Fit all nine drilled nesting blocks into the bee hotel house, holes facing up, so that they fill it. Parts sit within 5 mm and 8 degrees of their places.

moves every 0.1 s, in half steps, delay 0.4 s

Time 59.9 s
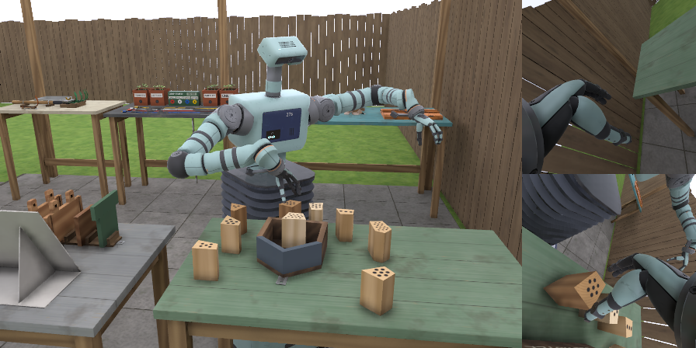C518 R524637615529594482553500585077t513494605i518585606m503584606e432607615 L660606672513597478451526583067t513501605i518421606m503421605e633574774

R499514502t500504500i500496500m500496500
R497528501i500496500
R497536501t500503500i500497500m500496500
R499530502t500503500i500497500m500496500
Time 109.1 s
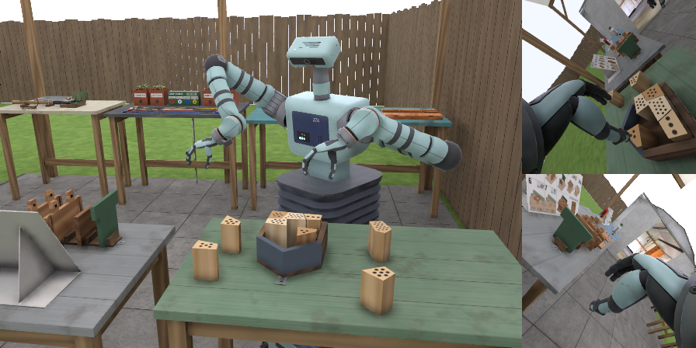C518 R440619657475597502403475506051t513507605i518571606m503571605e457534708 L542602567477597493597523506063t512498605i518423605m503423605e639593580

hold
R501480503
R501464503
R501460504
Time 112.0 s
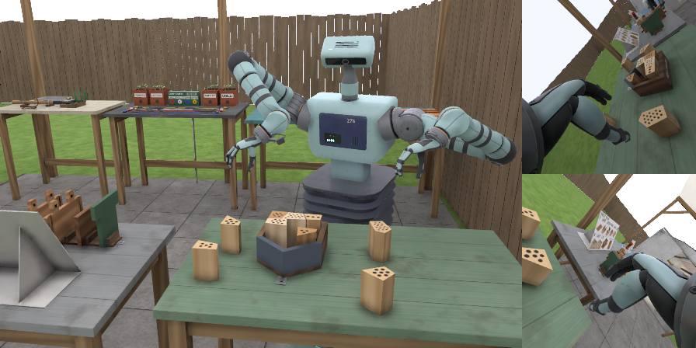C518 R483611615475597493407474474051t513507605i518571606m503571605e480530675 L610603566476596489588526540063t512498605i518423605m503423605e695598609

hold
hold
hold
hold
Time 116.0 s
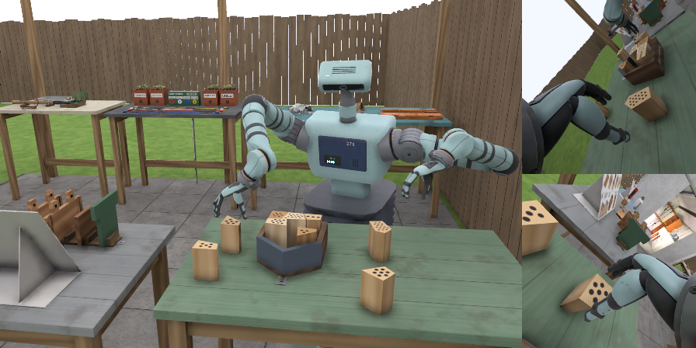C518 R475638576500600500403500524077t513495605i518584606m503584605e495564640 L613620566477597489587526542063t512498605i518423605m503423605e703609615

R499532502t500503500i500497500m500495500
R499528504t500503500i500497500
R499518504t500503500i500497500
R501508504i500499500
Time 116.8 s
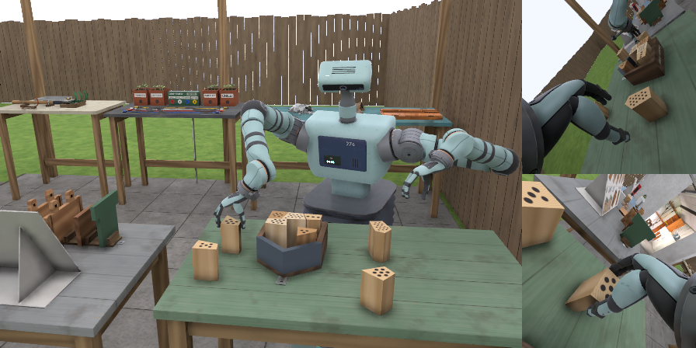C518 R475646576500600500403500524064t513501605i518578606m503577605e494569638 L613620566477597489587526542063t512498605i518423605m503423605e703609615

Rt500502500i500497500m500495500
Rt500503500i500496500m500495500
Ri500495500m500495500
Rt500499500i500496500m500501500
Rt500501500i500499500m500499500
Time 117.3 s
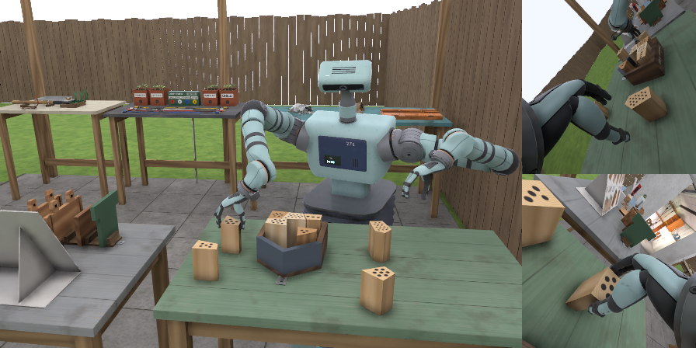C518 R475646576500600500403500524059t513504605i518576606m503575605e494569638 L613620566477597489587526542063t512498605i518423605m503423605e703609615

Rt500507500i500497500m500497499
Rt500514500i500494500m500495499
R499496502t500514499i500492500
R502486501500492500500t500514499i500491499m500494499
R506468500500482500500
R514432497500460500500
R522398493500440500500i499492500
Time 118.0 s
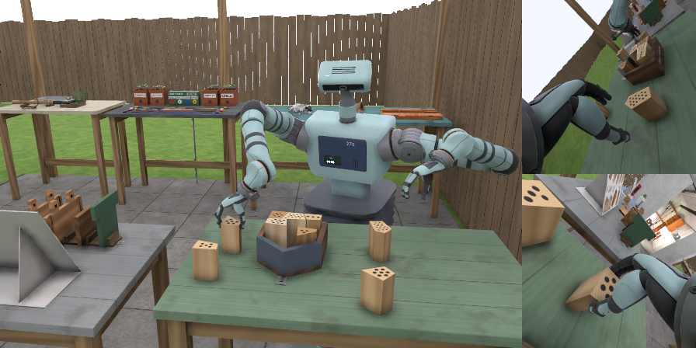C518 R475646576500600500403500524054t513505605i518572605m503572605e494569638 L613620566477597489587526542063t512498605i518423605m503423605e703609615

R527382490500428500500
R527384489500424500500
R526410488500422500500
R526440488500422500500
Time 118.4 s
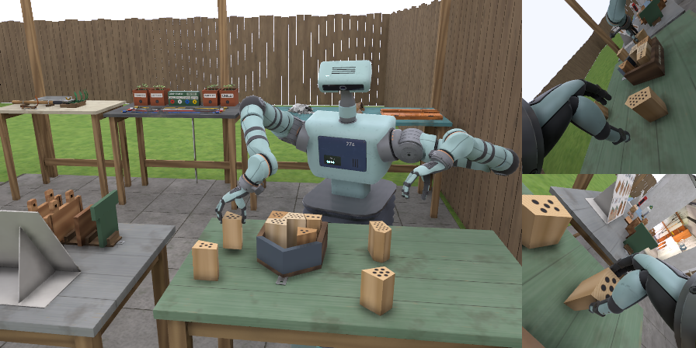C518 R477639575500600500400500508053t513506605i518571605m503572605e492563642 L613620566477597489587526542063t512498605i518423605m503423605e703609615

R526470488501422498500
R527490489499422497500
R527498489499424497500e462534516
R527500489501424498500e470536506
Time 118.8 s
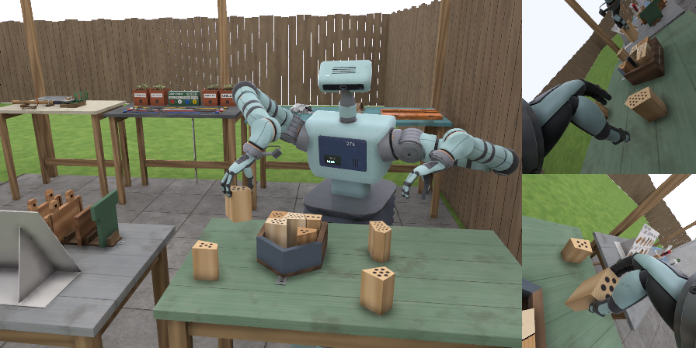C518 R483616572500600500412500452053t513506605i517572605m503572605e485554654 L613620566477597489587526542063t512498605i518423605m503423605e703609615

R527500489500422500500
R527500489499422497500
R527502489501422498500
R528502487501422498500
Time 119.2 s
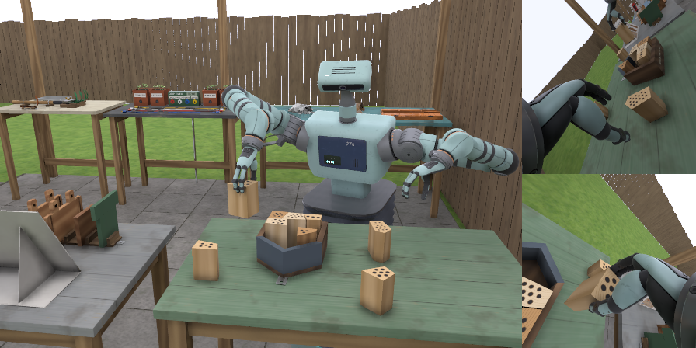C518 R489612569500600500454500411053t513506605i517572605m503572605e476559660 L613620566477597489587526542063t512498605i518423605m503423605e703609615

R528502487501422498500
R528502487501422498500
R527502489500422500500
R529504489498422499500
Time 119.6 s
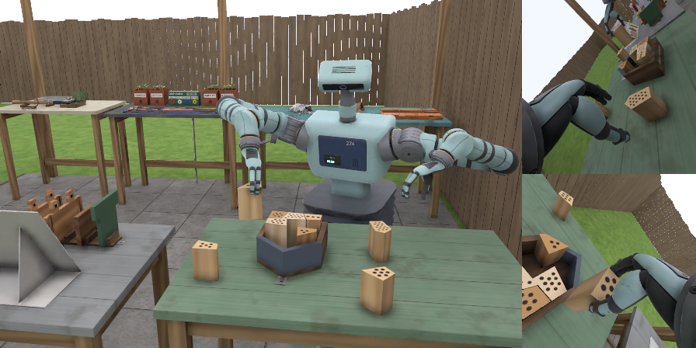C518 R496612566499600500513500401053t513506605i517572605m503572605e471569659 L613620566477597489587526542063t512498605i518423605m503423605e703609615

R529504489498426499500e564544427
R525504490499434502500e582538425
R517504493499452502500e576520442
R511502500500474500500
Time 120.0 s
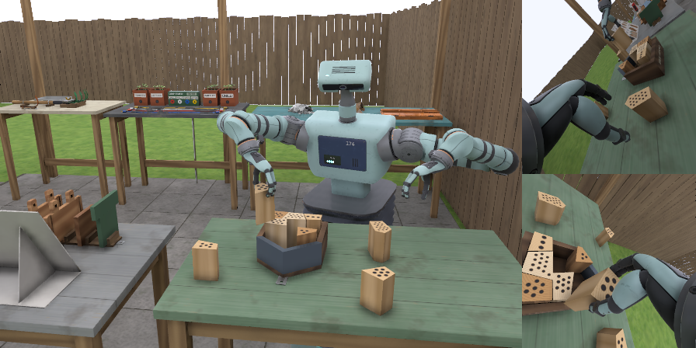C518 R502613562500600501566501425053t513506605i517572605m503572605e474580649 L613620566477597489587526542063t512498605i518423605m503423605e703609615

R502498505500490500500
hold
R501496504499500502500
hold
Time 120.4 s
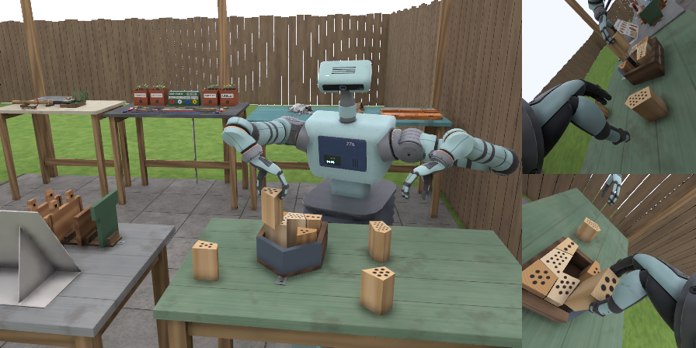C518 R507614559500600500594500465053t513506605i517572605m503572605e489587635 L613620566477597489587526542063t512498605i518423605m503423605e703609615

hold
R501498503499500502500
R501504503497498501500
R501516503497498501500e501522496
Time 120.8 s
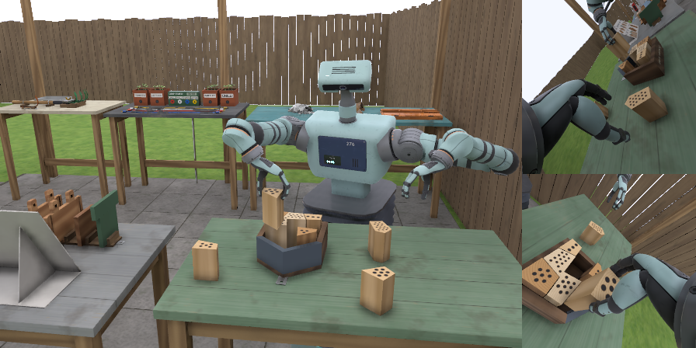C518 R507615559500600500595500470053t513506605i517572605m503572605e491587634 L613620566477597489587526542063t512498605i518423605m503423605e703609615

R501528503497498501500e499534497
R501534504e496536499
R502536507
R502538507
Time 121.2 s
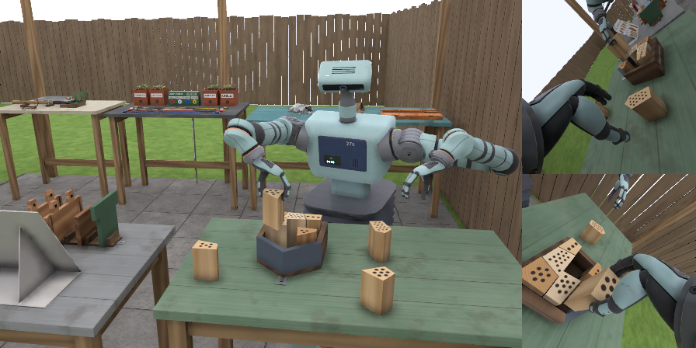C518 R508615558499600499596501470053t513506605i517572605m503572605e492587633 L613620566477597489587526542063t512498605i518423605m503423605e703609615

R500538506
R499538504
R498538506
R498538506
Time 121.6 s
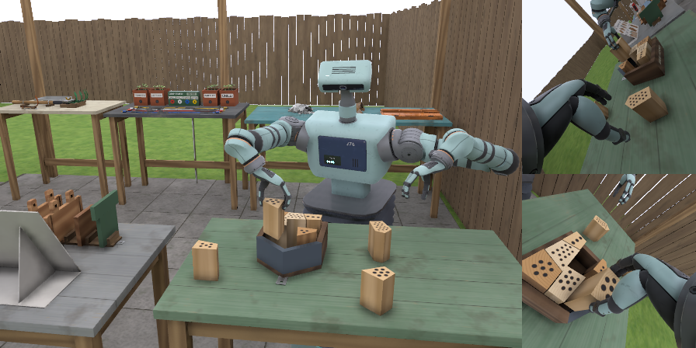C518 R508623558499600498596501471053t513506605i517572605m503572605e490595634 L613620566477597489587526542063t512498605i518423605m503423605e703609615

R496538505
R498534506
R498530506
R499520504
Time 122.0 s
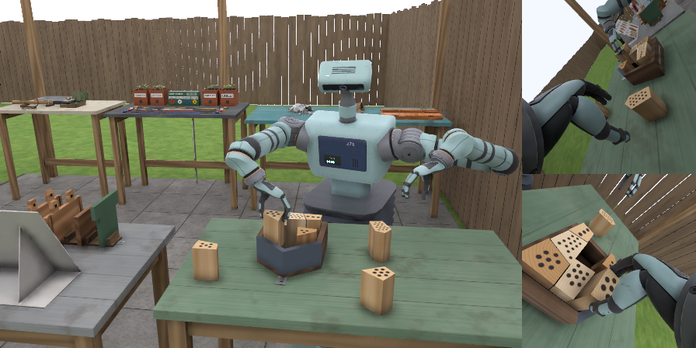C518 R508633559499600498596501471053t513506605i517572605m503572605e488601635 L613620566477597489587526542063t512498605i518423605m503423605e703609615

R499508504
R501500504
hold
hold
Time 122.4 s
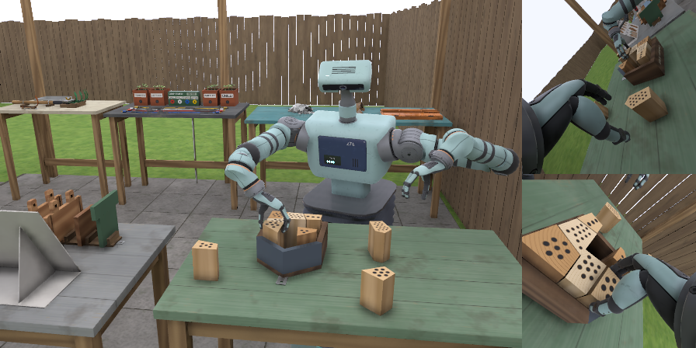C518 R507641559499600498596501471053t513506605i517572605m503572605e487606636 L613620566477597489587526542063t512498605i518423605m503423605e703609615

R499498504502500501500t500510500i500494500m500496500
Rt500503500i500498500m500499500
R499498504500500500500t500499500i500501500m500501500
R499496504t500499500i500501500m500501500
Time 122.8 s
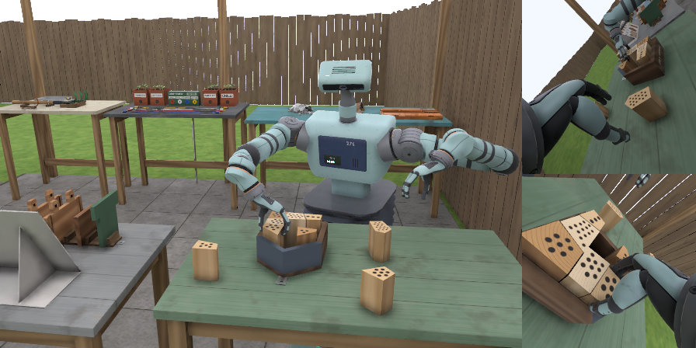C518 R508643559499600498596501471053t513506605i517572605m503572605e487607636 L613620566477597489587526542063t512498605i518423605m503423605e703609615

R499486504t500498500i500502500m500502500
R499472504t500498500i500502500m500502500
R499456504498502499500t500496500i500504500m500504500
R495448502498506499500t500497500
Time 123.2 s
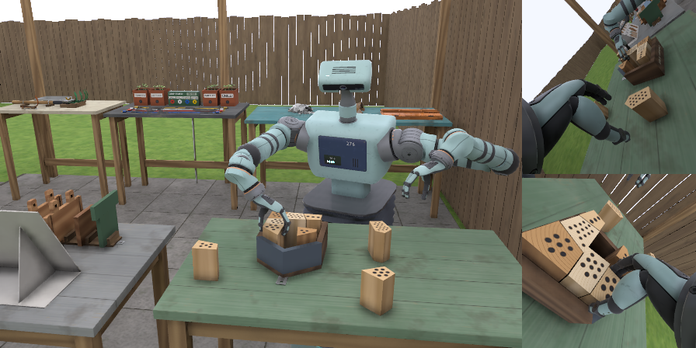C518 R507643559499600499596501471056t513504605i517573605m503573605e488607636 L613620566477597489587526542063t512498605i518423605m503423605e703609615

R477462494494524500500m500503500
R453482483490544499500i500501500
R431494473487564500500e456502533
R416498468484580503500m501500500e452500540
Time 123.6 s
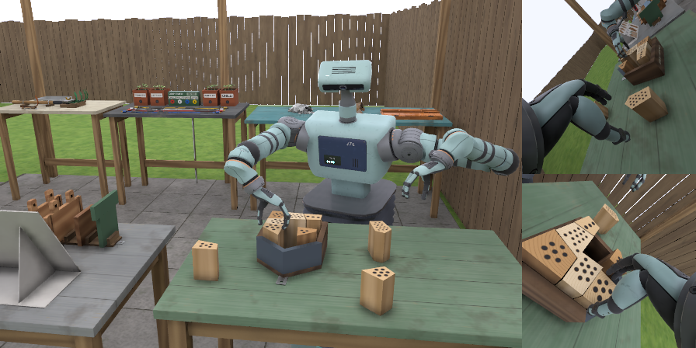C518 R507636559499600498595501470062t513501605i517576605m503576605e487604636 L613620566477597489587526542063t512498605i518423605m503423605e703609615

R410498466481586506500e457498536
R411496464482586508500
R414498461483586511500
R415500459485588514500
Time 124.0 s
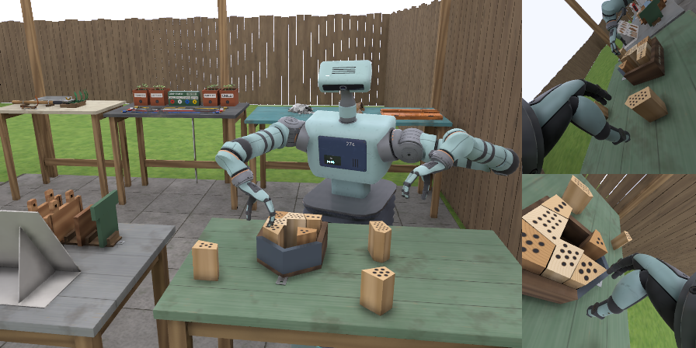C518 R498633554497600493581498442065t513500605i517578605m503578605e481602640 L613620566477597489587526542063t512498605i518423605m503423605e703609615

R416508461486586514500
R424512464490578516500
R447508477493554512500
R472504490497530509500
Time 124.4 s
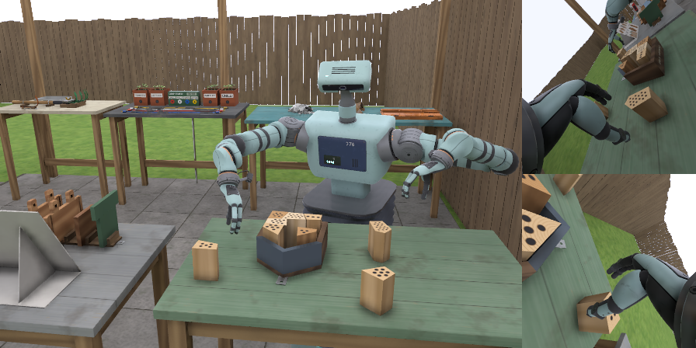C518 R475633544482598487522491403065t513500605i517578605m504578605e475600645 L613620566477597489587526542063t512498605i518423605m503423605e703609615

R487500500498514506500
hold
hold
hold
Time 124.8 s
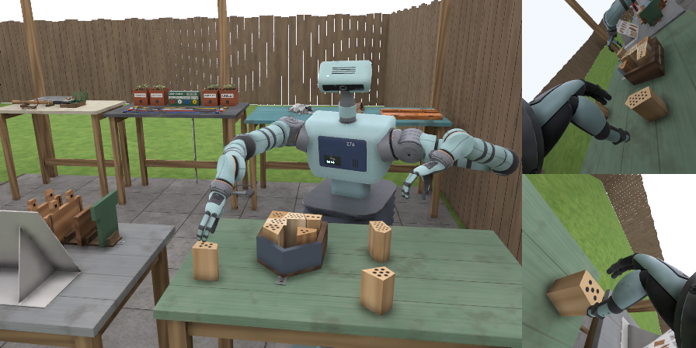C518 R461636537469595493475485404065t513500605i517578605m504578605e484598638 L613620566477597489587526542063t512498605i518423605m503423605e703609615

hold
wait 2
R501498503
hold
R501496504
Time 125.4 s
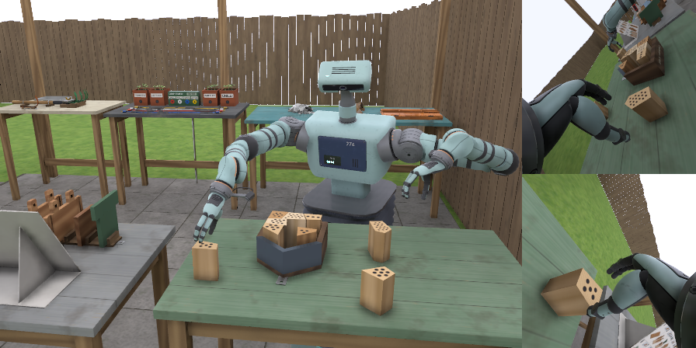C518 R460636537467594494471484405065t513500605i517578605m504578605e486598636 L613620566477597489587526542063t512498605i518423605m503423605e703609615

hold
hold
R500506506t500505500i500495500m500495500
R500518506
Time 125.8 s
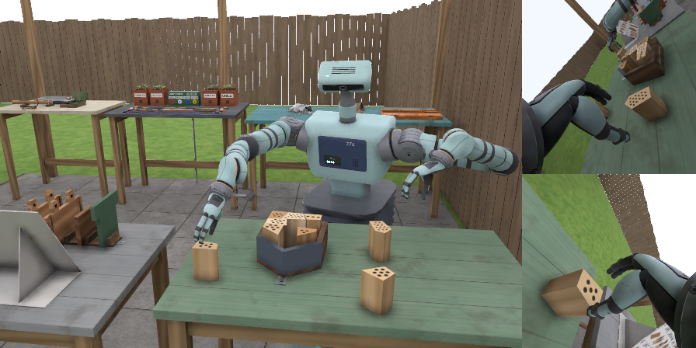C518 R460636537467594494472484405065t513500605i517578605m504578605e487599636 L613620566477597489587526542063t512498605i518423605m503423605e703609615

R501534504i500495500m500495500
R501544504t500504500i500496500m500496500
R499536504t500502500i500499500m500499500
R499522504t500507500i500496500m500498500
R500510506t499500500i501500500m499500500
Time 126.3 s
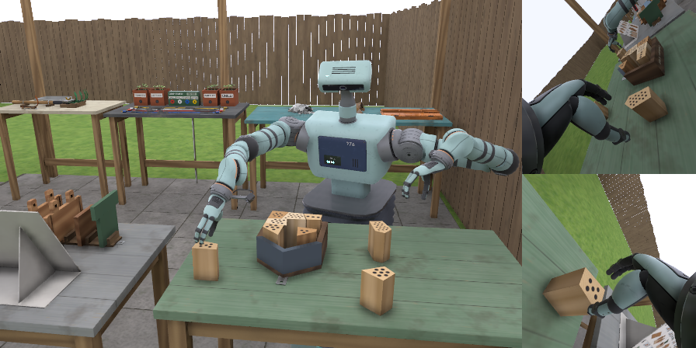C518 R460638537467594494471484405058t513503605i517574605m504575605e486600636 L613620566477597489587526542063t512498605i518423605m503423605e703609615

Rt500505500i500496500m500497500
R501496504t500499500i500501500m500499500
hold
Rt500499500
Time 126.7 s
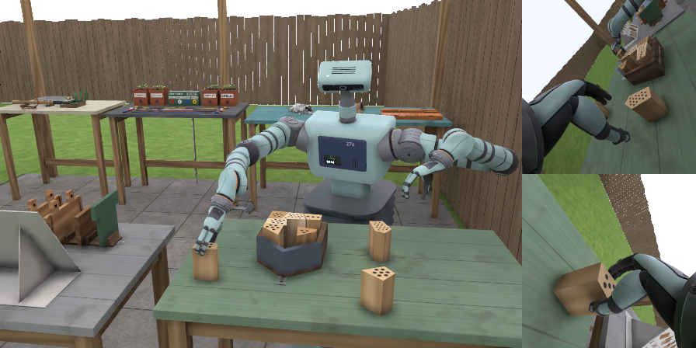C518 R460646537467594494471484405052t513507605i517571605m504572605e487604636 L613620566477597489587526542063t512498605i518423605m503423605e703609615

Rt500502500i500497500m500497500
Rt500504500i500495500m500495500
Rt500504500m500495500
Rt500504500i500495500m499500500
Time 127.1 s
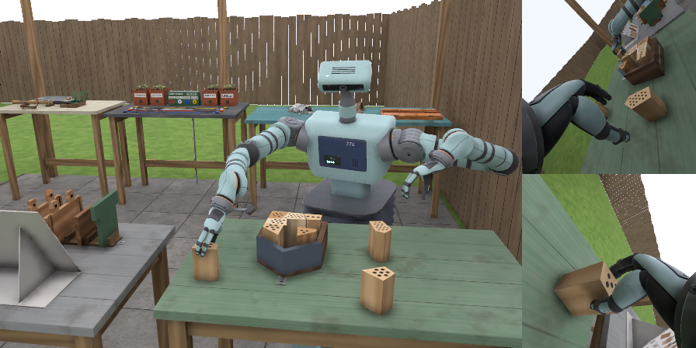C518 R460647537467594494472484405049t513508605i518570605m504570605e487604636 L613620566477597489587526542063t512498605i518423605m503423605e703609615

Rt499500500i500495500m500501500
Rt500499500i500495500
Rt500503500i500498500m500498500
Rt501510499i500496499m500496499
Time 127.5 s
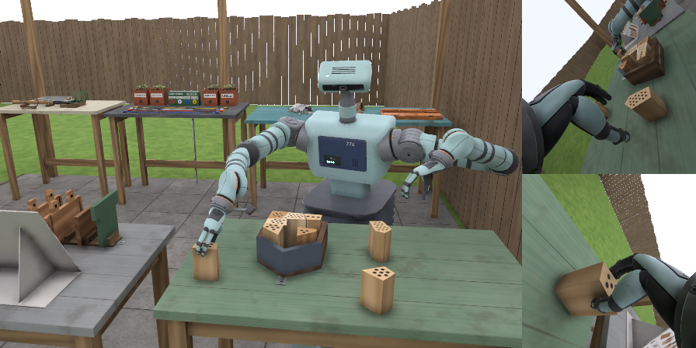C518 R460647537467594494472484405042t513511605i518566605m504567605e487604636 L613620566477597489587526542063t512498605i518423605m503423605e703609615

Rt501516498i500493499m500495499
hold
R502494505t501515497i500490498m500494499
R512484508500494500500
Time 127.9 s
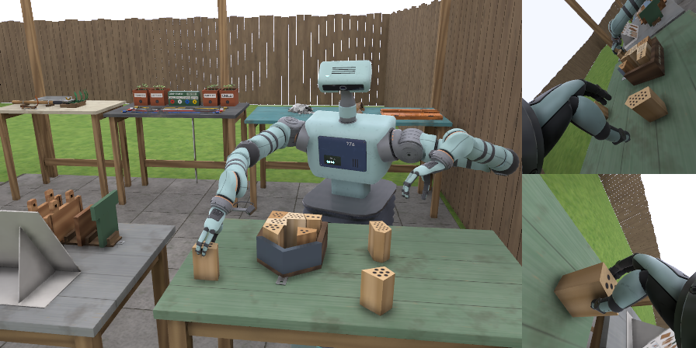C518 R460647537467594494472484405041t513511605i518563606m503567605e487604636 L613620566477597489587526542063t512498605i518423605m503423605e703609615

R527466514500486500500
R554432526499470497500e450468533
R585398537499452497500e443452546
R603380544500442500500e455448541
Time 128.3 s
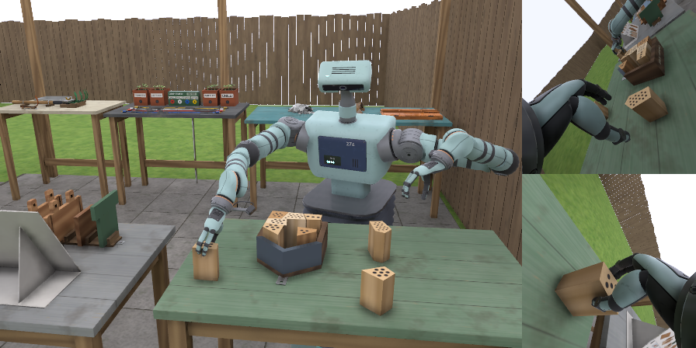C518 R461646537467594494472484405038t513514605i518563605m503566605e487604636 L613620566477597489587526542063t512498605i518423605m503423605e703609615

R608378543500440500500
R610398542501438498500
R608422541501438498500
R608454543501438498500
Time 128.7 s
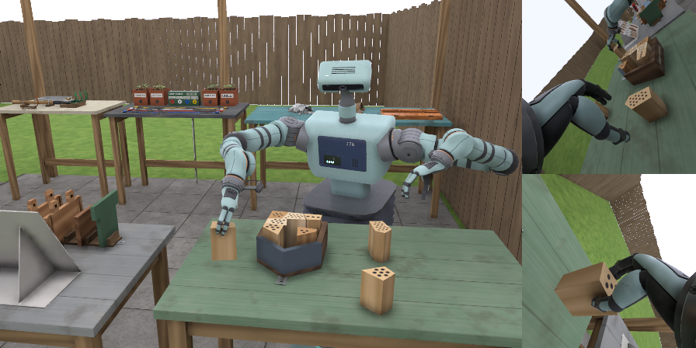C518 R475630542470594485499484401038t513513604i518563605m503566605e477597644 L613620566477597489587526542063t512498605i518423605m503423605e703609615

R610480542501436498500
R608496541501436498500
R608502541501438498500
R605510538501440498500
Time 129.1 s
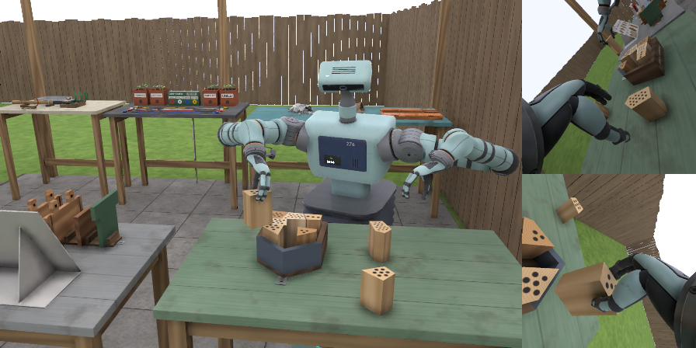C518 R496612549478594474538484409038t513513604i518563605m503566605e472589649 L613620566477597489587526542063t512498605i518423605m503423605e703609615

R594518534501446498500
R567516526501460498500
R536510517501478498500
R516502510500490500500
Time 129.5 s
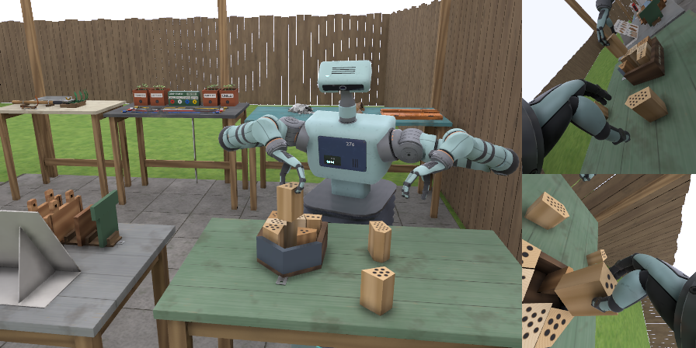C518 R524611559494594467579484441038t513513604i518563605m503566605e473593647 L613620566477597489587526542063t512498605i518423605m503423605e703609615

hold
hold
hold
hold
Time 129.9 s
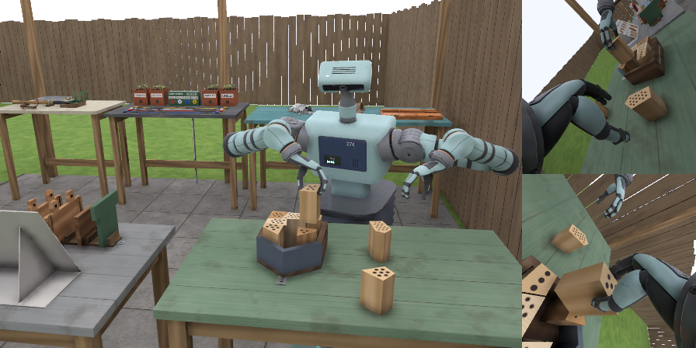C518 R536615563503594467591484462038t513513604i518563605m503566605e477598644 L613620566477597489587526542063t512498605i518423605m503423605e703609615

hold
R499496502
hold
R499496504
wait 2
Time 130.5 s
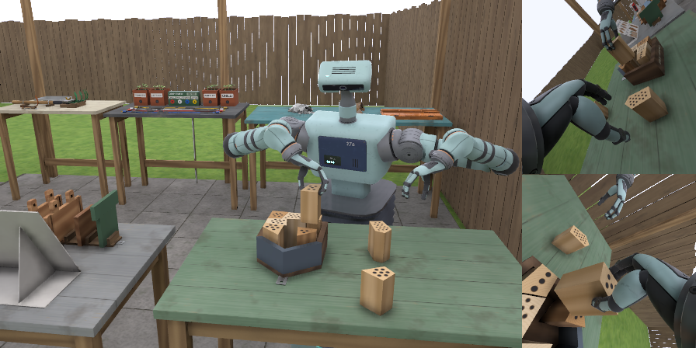C518 R537615563503594467592484463038t513513604i518563605m503566605e477598643 L613620566477597489587526542063t512498605i518423605m503423605e703609615

R501500503
R504504501499498502500
R504516501
R501526503499498502500
R497534503
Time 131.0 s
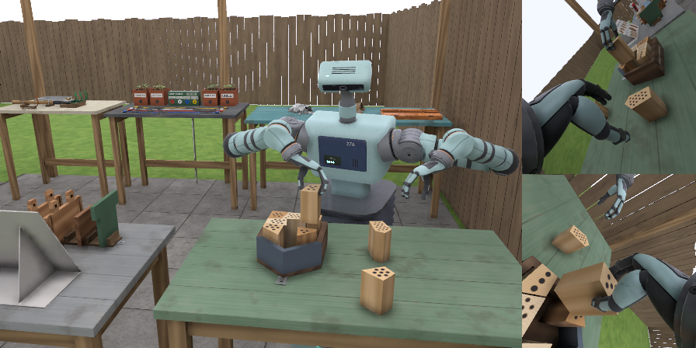C518 R537615563503594467591484463038t513513604i518563605m503566605e477598643 L613620566477597489587526542063t512498605i518423605m503423605e703609615

R494538504
R496538505
R499538504
R501538504
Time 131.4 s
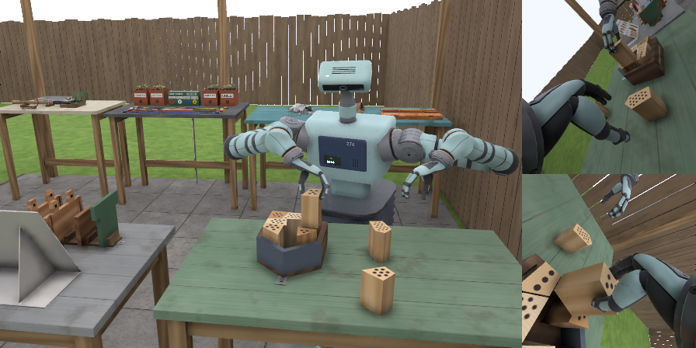C518 R537619562502594467592486464038t513513604i518563605m503566605e477600643 L613620566477597489587526542063t512498605i518423605m503423605e703609615

R501538504
R499538504
R499538504
R499536502
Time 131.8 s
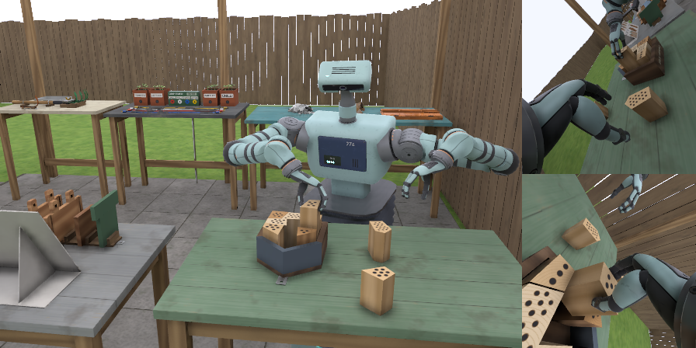C518 R537628562502594466592486464038t513513604i518563605m503565605e477606644 L613620566477597489587526542063t512498605i518423605m503423605e703609615

R499530502
R499518504
R501508504
hold
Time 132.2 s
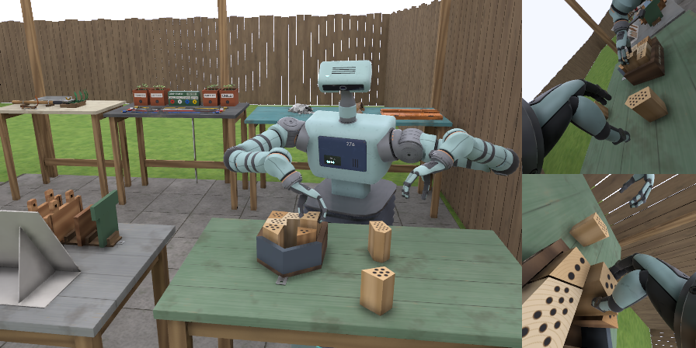C518 R537638563502594466592486464038t513513604i518563605m503565605e477612645 L613620566477597489587526542063t512498605i518423605m503423605e703609615

hold
hold
R499498502t500507499i499495499m500497499
Rt499500500i500499500m500499500
